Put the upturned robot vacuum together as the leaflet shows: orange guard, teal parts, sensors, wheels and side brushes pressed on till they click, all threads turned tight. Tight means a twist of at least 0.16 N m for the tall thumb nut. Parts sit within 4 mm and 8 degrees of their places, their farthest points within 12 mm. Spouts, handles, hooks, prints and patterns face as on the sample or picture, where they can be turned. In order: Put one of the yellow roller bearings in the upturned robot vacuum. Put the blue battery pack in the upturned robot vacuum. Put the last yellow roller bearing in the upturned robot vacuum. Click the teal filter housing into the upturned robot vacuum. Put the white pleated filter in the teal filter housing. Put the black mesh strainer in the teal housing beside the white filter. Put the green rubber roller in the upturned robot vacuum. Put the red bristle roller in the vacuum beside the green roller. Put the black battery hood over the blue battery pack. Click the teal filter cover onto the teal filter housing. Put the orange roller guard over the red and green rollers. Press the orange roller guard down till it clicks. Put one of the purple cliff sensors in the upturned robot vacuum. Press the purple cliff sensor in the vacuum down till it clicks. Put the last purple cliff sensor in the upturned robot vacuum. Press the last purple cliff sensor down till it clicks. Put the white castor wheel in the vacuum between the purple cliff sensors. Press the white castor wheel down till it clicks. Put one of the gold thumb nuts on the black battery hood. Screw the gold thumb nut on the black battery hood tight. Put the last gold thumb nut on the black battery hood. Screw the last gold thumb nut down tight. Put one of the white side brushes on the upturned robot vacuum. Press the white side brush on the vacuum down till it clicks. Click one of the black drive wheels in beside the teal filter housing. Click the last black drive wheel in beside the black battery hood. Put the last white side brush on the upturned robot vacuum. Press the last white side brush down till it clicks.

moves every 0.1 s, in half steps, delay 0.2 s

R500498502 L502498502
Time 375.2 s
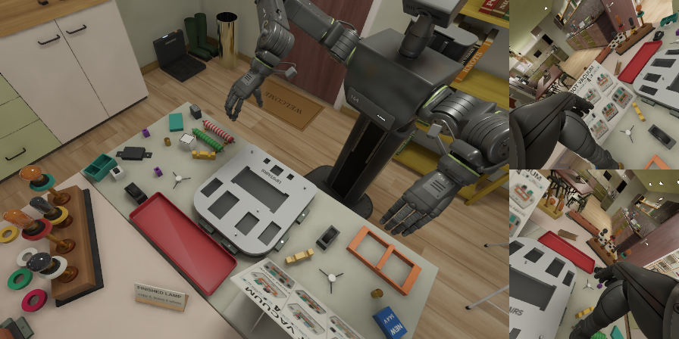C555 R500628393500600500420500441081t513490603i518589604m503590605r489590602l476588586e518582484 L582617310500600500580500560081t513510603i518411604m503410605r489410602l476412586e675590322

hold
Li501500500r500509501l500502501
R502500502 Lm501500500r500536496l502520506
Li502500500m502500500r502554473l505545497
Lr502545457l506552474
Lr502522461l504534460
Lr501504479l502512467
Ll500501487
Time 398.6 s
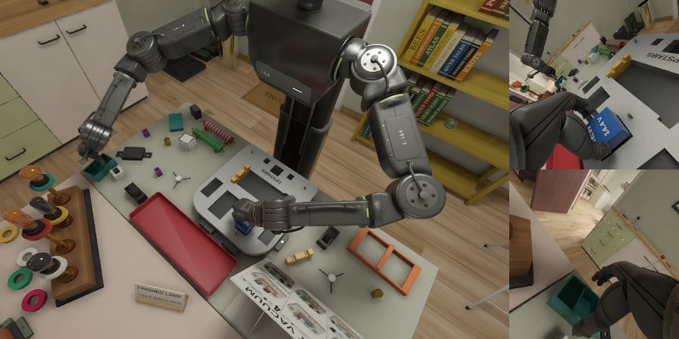C555 R367686385500600500409500542070t512498605i520581606m505580605r492534555l482533550e422612438 L502678331500600500577500436041t513489605i520436605m505436605r491465547l482465543e591615317

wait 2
L500498502
L500500502500502500500
L500504502
L500506502
L500510502
L502512502
L502512502
L502512502
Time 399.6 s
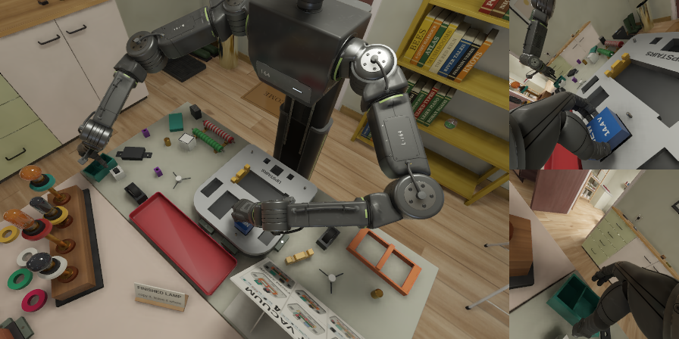C555 R367686385500600500409500542070t512498605i520581606m505580605r492534555l482533550e422612438 L502679332500600500577500436041t513489605i520436605m505436605r491465547l482465543e590616318

L502512502
L502516502
L502516502t500477495m500510498r500499500
L502518502
L502518502
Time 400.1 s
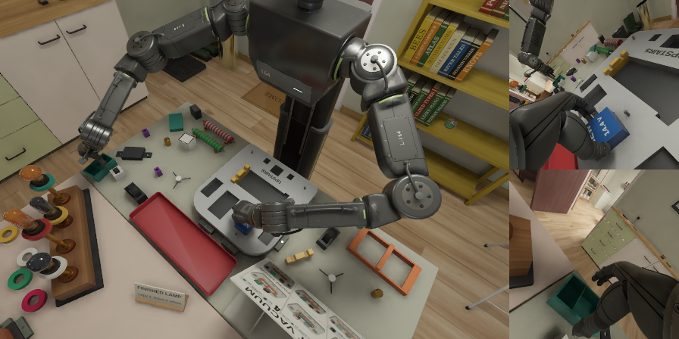C555 R367685385500600500409500542070t512498605i520581606m505580605r492534555l482533550e422612438 L502681332500600500577500436041t513489605i520436605m505436605r491465547l482465543e590617318

L502518502
L502518502
hold
hold
Lt502478496
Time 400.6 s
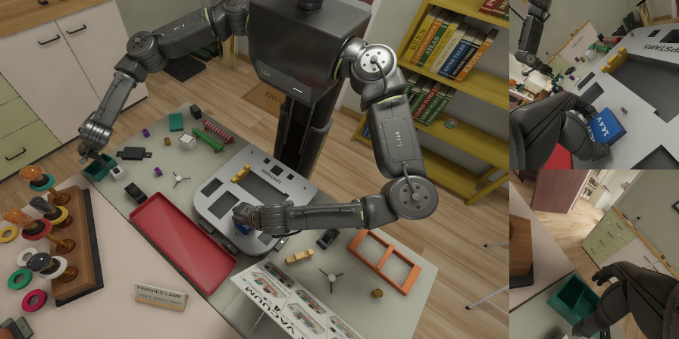C555 R367685385500600500409500542070t512498605i520581606m505580605r492534555l482533550e422612438 L502684332500600500577500436041t512489604i520436605m505436605r491464547l482465543e589618318

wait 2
R500514502500502500500t500504500i500497500m500495501 Lt502486498i500507499m500506499
R498528502500506500500 Lt500498500i500501500m500501500
R498532502t500504500m500495500 L502504502t500501500i500499500m500499500
R500524500t500504500i500497500m500495500 Lt500501500i500498500m500498500
Rt500504500m500495500 L502496500t500501500i500498500m500498500
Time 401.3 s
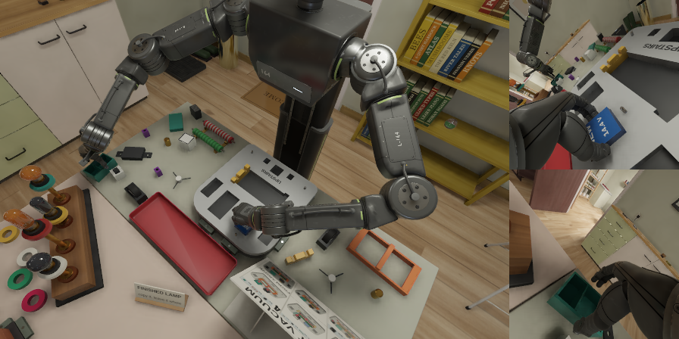C555 R367689386500600500410500544064t513501605i520578606m505576606r492534555l482533550e423614437 L502685332500600500577500436042t512490604i520435605m505435605r491464547l482465543e589618318

Rm500495500 L502486502t500502500i500497500m500497500
Rt500504500i500497500m500495500 L508468499498502500500t500506500i500493500m500493500r500500501l500500501
Rt500504500m500499500 L519454491498506500500t501504500r500503503l501502503
Rt500499500 L547452474500516500500r500502505l500502504
Ri500497500 L575462458500528500500t501500500r500501503l500501502
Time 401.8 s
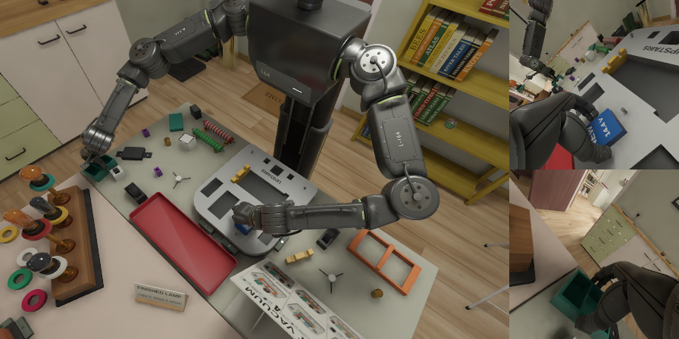C555 R367691385500600500410500545055t513505605i520575606m505571606r492534555l482533550e424615435 L503682331500600500576500435052t512494604i520430606m505429605r491464548l482465544e590618318

R502498502 L600480445502536500500r500500502l500500501
Ri500497500 L611494437500540500500r500500502l501500501
R504490501t500499500i500497500 L614506435500542500500
R506476501500498500500 L613514437500542500500l500500501
R510454499500494500500i500497500 L603516442500538498500r500500502l500500501e523486505
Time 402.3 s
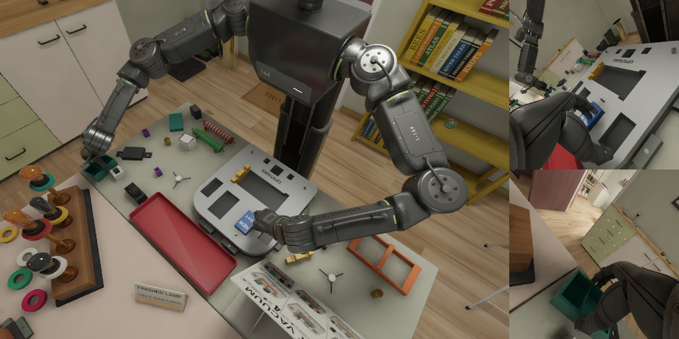C555 R367691385500600500410500545055t513504605i520571606m505571606r492534555l482533550e424615435 L520676321499600500560500420056t513495604i520427605m505427605r491466553l482467547e600612319

R518436496500486500500i500496500 L592516450500534498500l500500501e514488502
R535420489500474500500i500496500e476452548 L573520460500526498500r500500502l500500501e506492499
R554418485500460500500i500495500e475448558 L555522471500520498500l500500501e498498498
R578434478500446500500i500494500e482456559 L532524484l501500501e491498495
R593458474500434498500i500494500e489472554 L515518494
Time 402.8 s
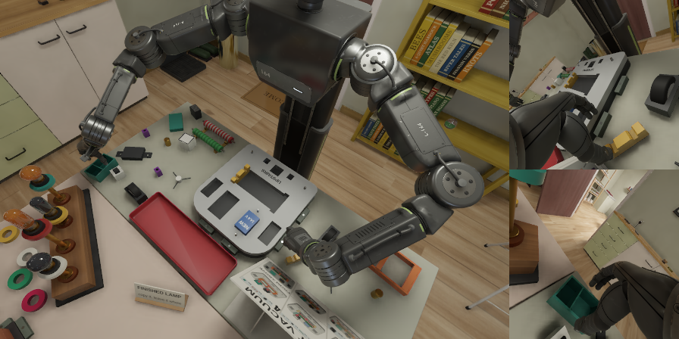C555 R371679384500600500406500535053t513503605i520566606m505571606r492534555l482533550e421610441 L540680310499600500538500408056t513495604i520427605m505427605r491466555l482467549e606609321

R603476468500428498500i500493500e494484545 L504512499
R605482468500424498500i500493500e495484539 Ll500500501
R606486466500424498500i500493500
R606486466500424498500i500493500
R606492466500424498500t500499500i500493500
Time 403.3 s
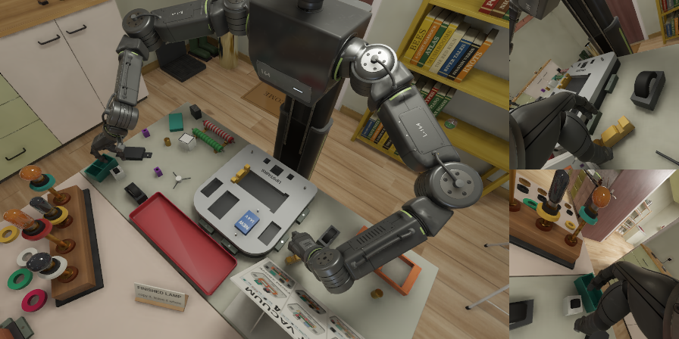C555 R391671378499600500401499486048t513503605i520556606m505571606r492534555l482533550e418603453 L543684308500600500535500406056t513495604i520427605m505427605r491466556l482467550e605609320

R607496468500424498500i500493500
R605500468500424498500i500493500
R605502468500424498500i500492499e499496496
R604502466500424498500t500506500i499496498m500496499e499496490
R606502466498424498500t500502500i500497499m500497500e499496480
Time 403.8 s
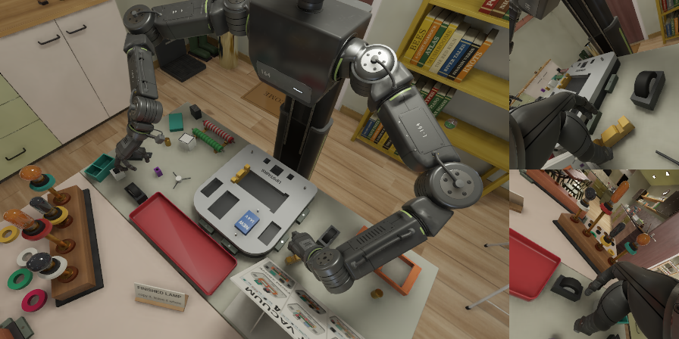C555 R413670370500600501423500436044t513502605i520546606m505571606r492534555l482533550e418602457 L543683308500600500535500406056t513495604i520427605m505427605r491466556l482467550e605609320

R606504466498424498500t500504500i500499500m500495500e499498476
R606504466498424498500t500505500m500495500e500496466
R604504466500424498500m500495500
R604502466500424500500t500505500m500495500
R604502466500424500500t500507500m500495500
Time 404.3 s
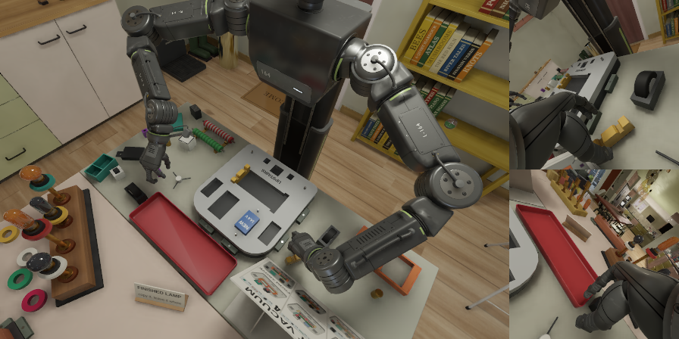C555 R436671363500600500469500405033t513508605i520542606m505565605r492534555l482533550e418601453 L543684308500600500535500406056t513495604i520427605m505427605r491466556l482467550e605609320

R605502468500424498500t500507500m500495500
R604502466500424498500t500507500m500495500e510476420
R604502466498424498500t500507500m500495500e516472409
R604502466498426498500t500507500m500495500e523466400
R603502468500426498500t500507500m500495500e531468397
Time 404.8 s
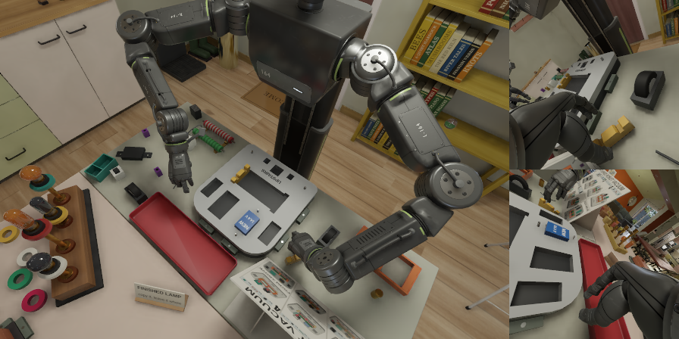C555 R458671355500600501525501403020t513517605i520542605m505557605r492534555l482533550e419599440 L543684308500600500535500406056t513495604i520427605m505427605r491466556l482467550e605609320

R595504471500434500500t500507500m500495500e534480407
R581506475498442500500t500507500m500495500
R564514481498454500500t500507500m500495500
R549520488500464498500t500507500m500494500
R529522494500478498500t500507500m500494500
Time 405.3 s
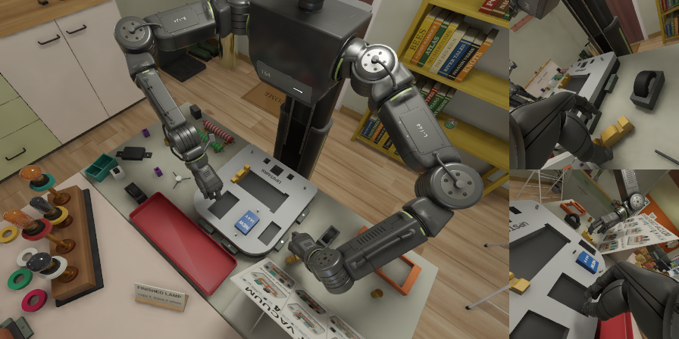C555 R478673348499600500569501427006t513527605i520542605m505550606r492534555l482533550e425594420 L543684308500600500535500406056t513495604i520427605m505427605r491466556l482467550e605608320

R514518498t500507500m500494500
Rt500505498i500498499m500498499
Rt501510496i499496498m500496497r500500499l500500499
Rt501510496m500496497r500500498l500500498
Rt501509497m500496498l501500498
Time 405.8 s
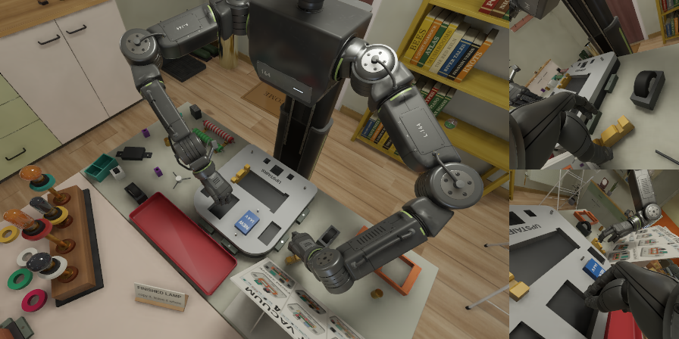C555 R483677347500600500578500437000t513535605i520542605m505543605r492534555l482533550e428599415 L543684308500600500535500406056t513495604i520427605m505427605r491466556l482467550e605608320

Rt500504499i499498499m500498500r500500498l501501498
Rr500500498l501500498
Rr500500498l500500498
R499500504l500500499 L499498504
hold
R499500504 L499498504
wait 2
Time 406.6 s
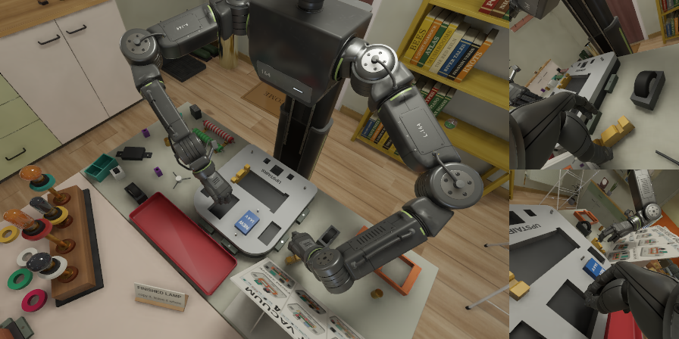C555 R483677347500600500577500437000t513535604i520542605m506542605r492534551l482533546e428599415 L543684308500600500535500406056t513495604i520427605m505427605r491466556l482467550e605608320

L499500504t500493500i500505500m500506500
L499502504t500489500i500511500m500511500
Lt500495500i500502500m500502500
Li500501500m500501500
Lt500497500i500503500m500503500
Lt500495500l500500499
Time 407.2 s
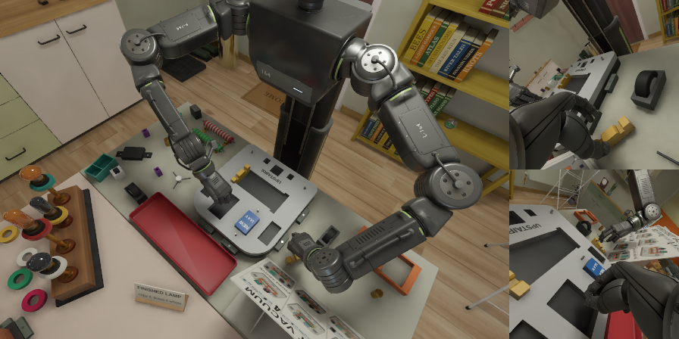C555 R483677347500600500577500437000t513535604i520542605m506542605r492534551l482533546e428599415 L543684308500600500535500406042t513488604i520433606m505433605r491466556l482467550e605609320

L500504502t500499500i500502500m500502500l501500500
L500512502t500499500i500501500m500501500
L501528504t500493499i500505499m500504499r500500499l500500499
L501538504500502500500t500499500i500502500m500501500r501500500l499500500
L501538504t500496500i500503500m500503500r500500499l500500499
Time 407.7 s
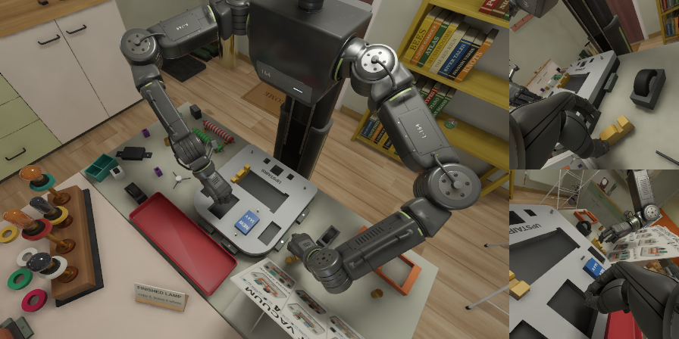C555 R483677347500600500577500437000t513535604i520542605m506542605r492534551l482533546e428599415 L543685308500600500535500406037t513485604i520436606m505436605r491466556l482467550e605609320

L500528502t500502500i500498500m500499500r500500501l500500501
L500514502
Lt500502500
hold
hold
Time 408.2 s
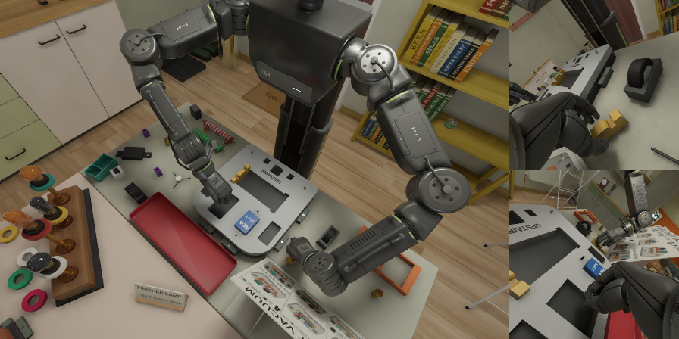C555 R483677347500600500577500437000t513535604i520542605m506542605r492534551l482533546e428599415 L543692308500600500534500406033t513483604i520438605m505438605r492466556l482467550e602613320

R499490504500502500500i499498500m499499499 Lt500498500i500502500m500502500
R493482505500506500500t500494501i501508502m500508501r500500501l500500501 L498496502t500495500i500504500m500504500
R475476511500518500500t500475503i502525503m500522503r500500502l500499502 Li500504500m500504500
R454476518500532500500t500463500i501536500m501537500r500500504e480462529 L500498502t500496500i500504500m500504500
R431484527500550500500t500467499i500531499m500531499l501499502e472464548 L501500504t500497500i500504500m500504500
R414492534500562500500i498519497m500520497e467488571 Lt500497500i500504500m500504500
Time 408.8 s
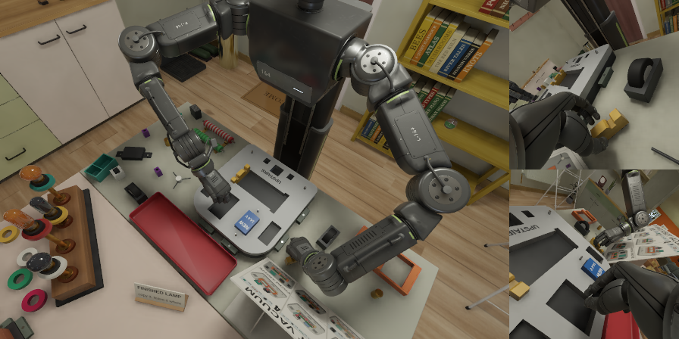C555 R482675347500600500575500434007t513529606i521548607m506550606r492534552l482533547e427597417 L543692308500600500534500406027t513480604i520440605m505441605r492466556l482467550e602613320

R402500537500570500500i499513497m499508499r500500501l500500501e466516591 Lt500497500i500504500m500504500
R396504538500576500500i500508497l500500501e472534594 Lt500497500i500504500m500504500
R394506538500578500500i500506498 Lt500497500i500504500m500504500
R394508538500578500500i500504498 L500496502t500497500i500504500m500504500
R394508538500576502500i500504498 L500490502500498500500t500496500i500505500m500505500
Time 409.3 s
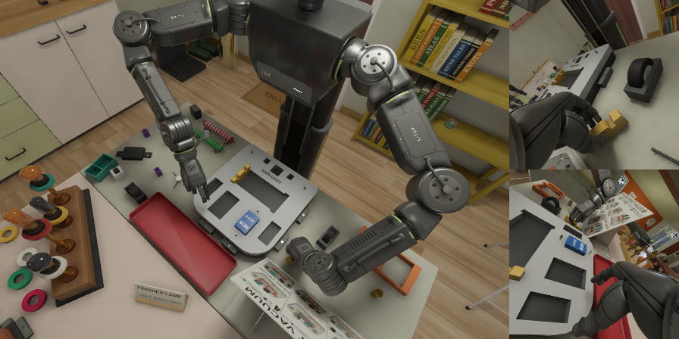C555 R464673354500600500539500408071t513497605i520578607m505582605r492534555l482532549e420595432 L543692308500600500534500406017t513476604i520446605m505447605r492466556l482467550e602613320

R394506536500578502500i501504498 L499478506t500501500i500503500m500499500
R394506536500578502500i501504498 L494460519500494500500t500494498i499502499m500502499r500500499l501500499
R394506538500578502500i501504498e500514544 L490442534500488500500t501487496i499504498m500505497r500500497l501500498
R394506538500576502500i500503498e500508534 L484422550500482500500t502482494i499506497m499508496
R396506538500576502500i500503498e501506522 L480412565500478500500t502484495l501500498
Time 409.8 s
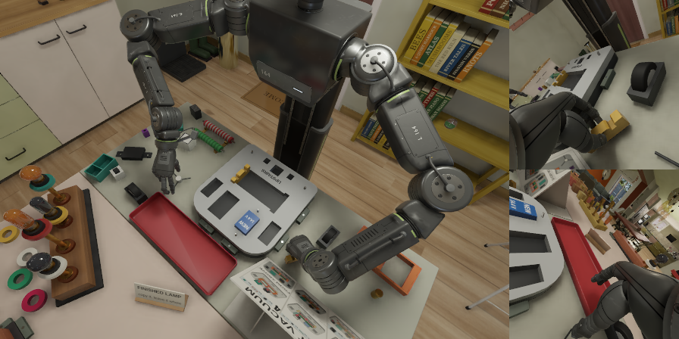C555 R440675361500600500482500402072t512496605i520579607m505582605r492534555l482532550e418602449 L542689309500600500535500407014t513476605i520450606m505449605r492466556l482467550e604611320

R396506536500576500500i500503498 L475428584500472500500i499508497r500500498l501500498
R396508536500578500500i500504498 L469454599500464500500r500500498
R394508536500578500500i500504498 L464478612502460502500m500507497r500500498l500500498
R396510538500578502500i500504498 L463492618502458502500r500500498l500500498
R396510536500578502500i501504498e502506484 L464500614502460502500e506502503
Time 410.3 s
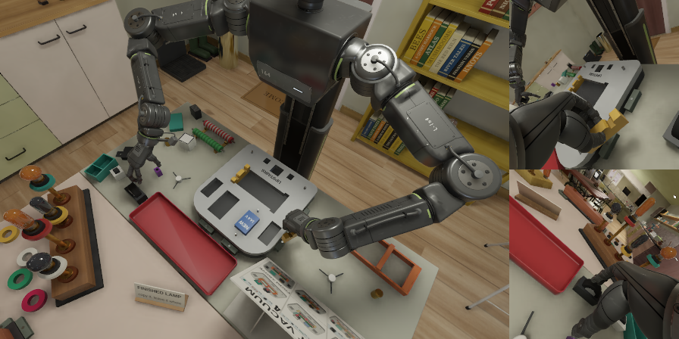C555 R417676369501600500431500427072t512496605i520579607m505582605r492534555l482532550e418604456 L538674324501600499552499414011t513473604i520450605m505450605r492466552l483467547e613604323

R396510536500578502500i501504498 L469506603502464502500r500500498l500500498
R396510536502576500500i501503498 L474512580502472502500
R396510536502576500500i500503498 L482520561502478502500r500500498
R398512534502576500500i500503498 L489522536
R401510533500574502500i500504498 L496520519
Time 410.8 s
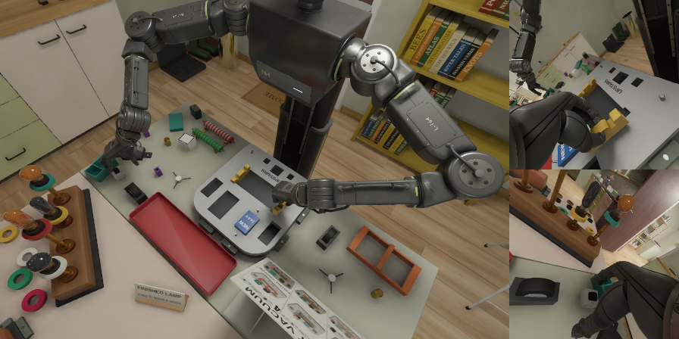C555 R394678377500600500403500477072t512496605i520579607m505582605r492534555l482532550e419606453 L530674346500600500573499432011t513473604i521450605m505450605r492467550l482467544e615605324

R411510530500568502500i500504498
R423512526500558500500i500504498e511512442 L502506502
R440518522500546500500i500503498 Lr500499499l500499499
R456520516500536500500i500503498
R475522509i501503498
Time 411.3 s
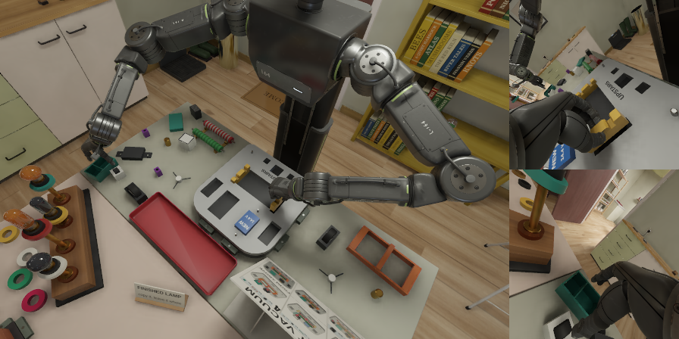C555 R373681384500600500404500529072t512496605i519579607m505582605r492534555l482532550e420609444 L529678350500600500577500436011t513473604i521450605m505450605r492467549l482467544e614607324

R490518503i501504498
R498510502500502502500i501504498 Lr499499499l500499500
R502504500i500504498
Ri500504498
R502500500500500500500i500503498
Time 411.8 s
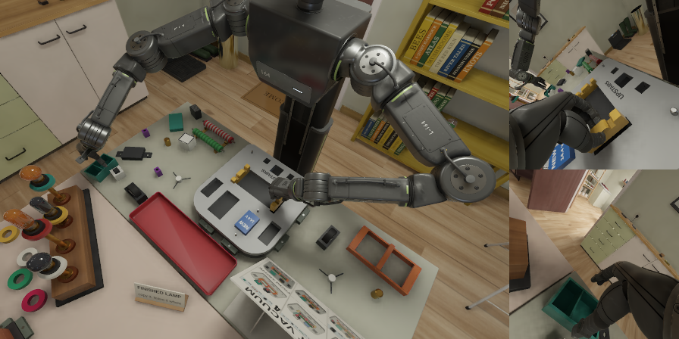C555 R367685386500600500410500544072t512496605i520579607m505582605r492534555l482532550e422612438 L529678350500600500577500436011t513473604i521450605m505450605r492466548l482466543e614607324

Ri500503498
R502498502i500503498
Ri500504498
Ri501504498
Ri501504498
Ri501504498
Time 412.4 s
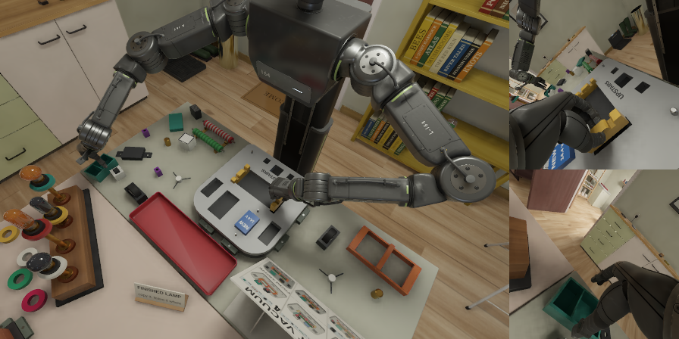C555 R367685386500600500410500544072t512496605i519579607m505582605r492534555l482532550e422612437 L529678350500600500577500436011t513473604i521450605m505450605r491465547l482465543e614607324

Ri500504498 L502500500
Ri500503498
Ri500503498
Ri500503498
Ri500504498
Ri500504498
Ri500504498 L504500503503498504500
Ri501504498 L504504503
Ri501503498 L504508503
Ri501503498 L502510502
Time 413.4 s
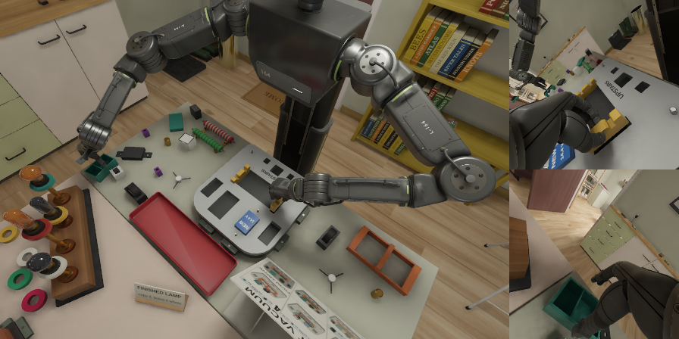C555 R367685386500600500410500544072t512496605i519579607m505582605r492534555l482532550e422612437 L529678350500600501577501436011t513473604i521450605m505450605r491465547l482465543e614607324

Ri500503498 L500512502
Ri500504498 L500512502
Ri500504498 L500514502
Ri500504498 L502514502
Ri500504498 L503514504
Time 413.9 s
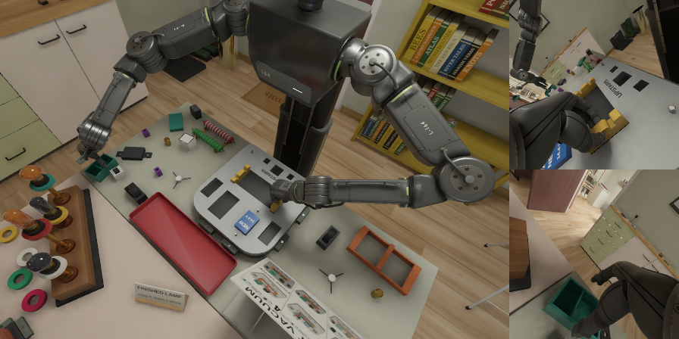C555 R367685386500600500410500544072t512496605i520579607m505582605r492534555l482532550e422612437 L529680350498600501578502437011t513473604i520450605m505450605r491465547l482465543e614608324

Ri500503498 L504514503
Ri501503498 L502514502
Ri501503498 L500514502
Ri501504498 L500510502
Ri500504498
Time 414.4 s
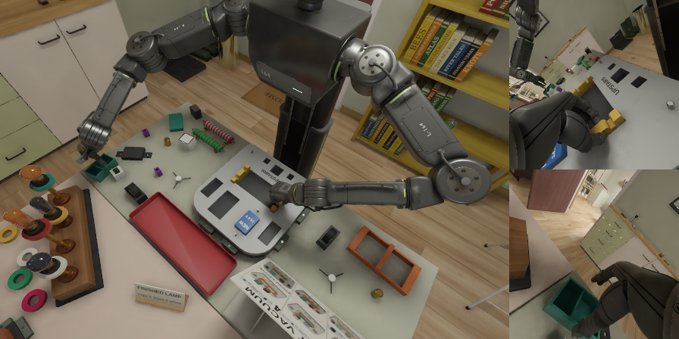C555 R367685386500600500410500544072t512496605i519579607m505582605r492534555l482532550e422612437 L529683350498600501578502437011t513474604i520450605m505450605r491465547l482465543e613609324

Ri500504498
Ri500504498
Ri500503498
Ri500506498m500499500 Lt502484495i498508498m500506498r500499500
R506500499500498500500t500504500i500504498m500496500
R510500499500496500500
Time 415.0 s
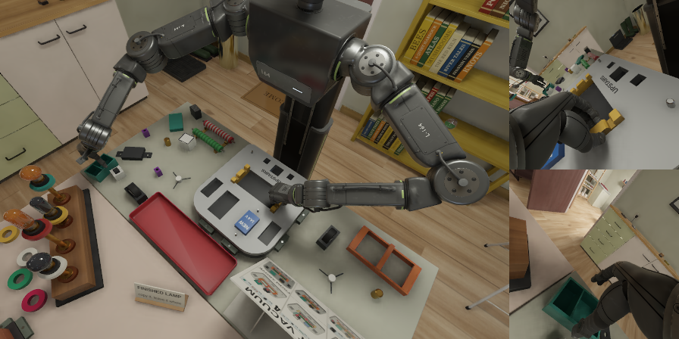C555 R367685386500600500410500544072t512496605i519579607m505582605r492534555l482532550e422612437 L529685350498600501577502437011t513473604i520450605m505450605r491465547l482465543e613610324

R510500499
hold
R504502501
R504506501i501505499
R502514502t500505501m500497500l500501500
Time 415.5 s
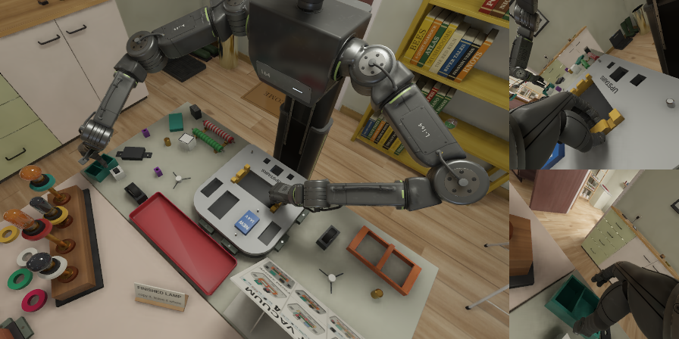C555 R368686385500600500410500543066t513500605i519580607m505579605r492534555l482532550e422612438 L529685350498600501578502437011t513473604i520449605m505449605r491464547l482465543e613610324

R502524502t500500499m501500500
R502526502t500499500i500500499
R502520502
R502510502i500498499m500501500
R502504502i500497500
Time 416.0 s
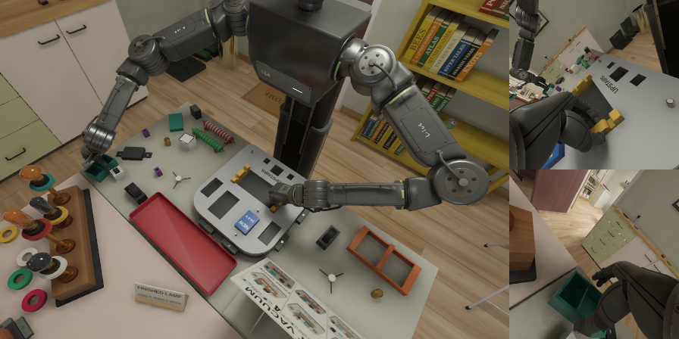C555 R368690385500600500410500543067t513501605i520583606m506578605r492534555l482533550e423614436 L529685350498600501578502437011t513473604i520449605m506449605r491464547l482465543e613610324

Rt500501500i499500500m499499500
Rt500508501i500497501m500495500r500500499l500500499
Rt500500499i500498500m500500499r500499500l500500501
Rt500504500i500497500m500498500r500500499l501500500
Rt500496499m500503500r500500501l500500501
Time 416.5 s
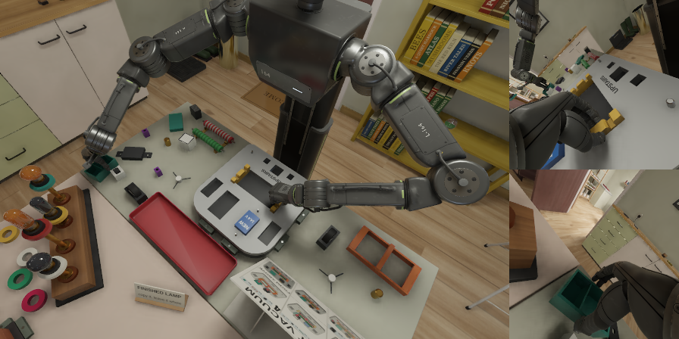C555 R368691385500600500410500543062t513503605i520580606m505576605r492534555l482533549e424615436 L529685350498600501578502437011t513473604i520449605m506449605r491464547l482465543e613610324

hold
R502498502
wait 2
R502496500t500505500i500498500m500496500
Rt500506500i500497500m500495500
Rt500506500m500495500
R502500502t500506500i500497500m500495500
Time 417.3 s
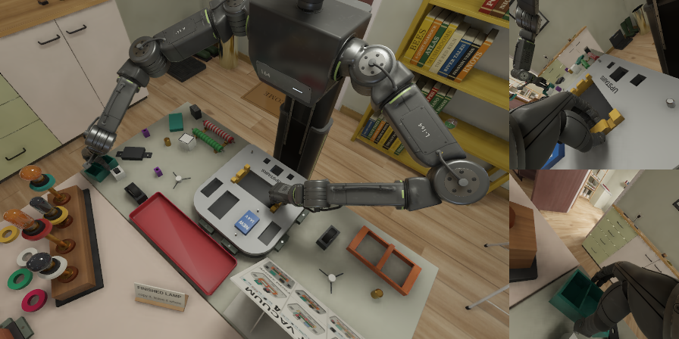C555 R368691385500600500410500543062t513502604i520577606m505577605r492534556l482533550e424615436 L529685350498600501578502437011t513473604i520449605m506449605r491464547l482465543e613610324

Rt500505500i500497500m500495500
Rt500501500i500497500m500499500
Ri500497500
Ri500497500
Rt500505500i501500500m500497500r500500499
R502498502t500512500i500497500m500494499r500500498l501500498
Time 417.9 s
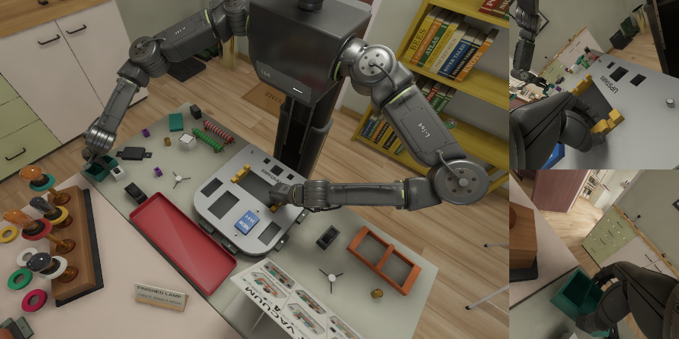C555 R368691385500600500410500543054t513506604i520573606m505573605r492534556l482533550e424615436 L529685350498600501578502437011t513473604i520449605m506449605r491464547l482465543e613610324

R502492502t501519499i500494500m500492499
R502486502t501518498m500491498r500500497
R500472502i499492500l501500498 Lt503485495i498509497
R500462502m499490499r500500498
R500456502r500500498l500500498
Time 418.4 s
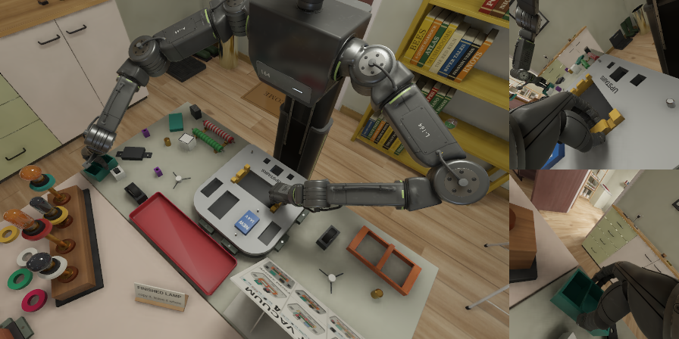C555 R368690385500600500410500543051t513509605i520573606m506572605r492534553l482533548e424615436 L529685350498600501577502437011t513473604i520449605m506449605r491464547l482465543e613610324

R502460502r500500498l500500498
R502472500
Rr500500498l500500498
hold
hold
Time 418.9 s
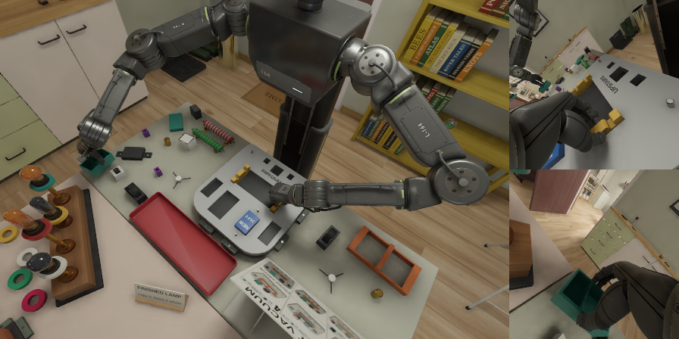C555 R368682385500600500410500543051t513509605i519573606m505572606r492534550l482533546e422611439 L529685350498600501577502437011t513473604i519450605m506449605r491464547l482465543e613610324

R502498502r500501498l500501499
R502496502 Lt502489496i499507497m500505498
R506490501500498500500e496486499 Lt501496499i500502499m500502499
R510480499500494500500e493476505 Lt500501500i500499500m500499500
R525462493500482500500e486460518 L500498502t500501500i500498500m500498500
R541450487500470500500t500517498m501490498r499501499l500501499e484450530 Lt500502500i500498500m500498500
R566454481500454500500e483452543 L502492502t500502500i500498500m500497500
